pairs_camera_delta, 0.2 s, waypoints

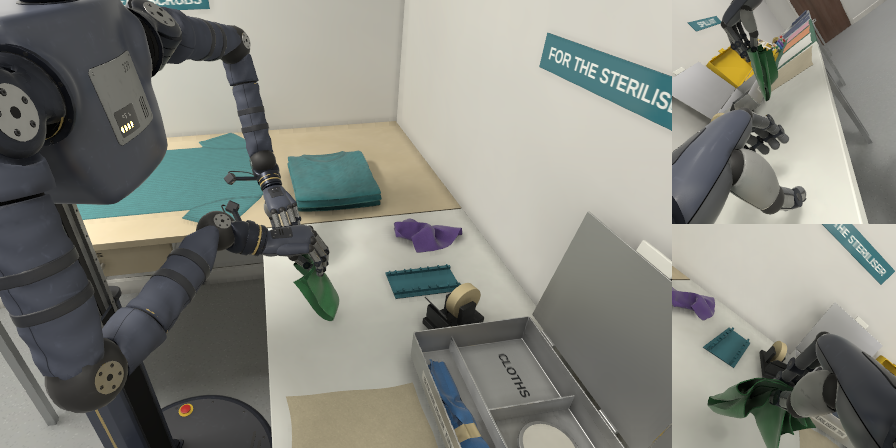R -40 83 923, 46 67 58, 86 -51 -10, 1, tips 15 34 126, 21 50 125, 4 51 127, -13 47 122, -28 49 109. L -149 35 1194, 15 95 27, -38 -19 90, 57, tips 15 -11 125, 21 -83 125, 4 -83 126, -13 -83 122, -28 -86 109. Base. Camera 1611, -1 -83 -56

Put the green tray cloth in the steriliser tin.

R: position x=+37 y=-6 z=-31 rotation rx=-0.3 ry=-0.2 rz=+0.9 grip=-1 thumb thumb_x=+1 thumb_y=+17 thumb_z=-5 index index_x=-1 index_y=-6 index_z=-3 middle middle_x=+0 middle_y=-4 middle_z=-2 ring ring_x=+0 ring_y=+0 ring_z=+0 little little_x=+0 little_y=+0 little_z=+0 | L: position x=+0 y=+0 z=+0 grip=+1 thumb thumb_x=+0 thumb_y=+0 thumb_z=+0 index index_x=+0 index_y=+0 index_z=+0 ring ring_x=+0 ring_y=+0 ring_z=+0 | base forward=+0 left=+0 turn_left=+0.0
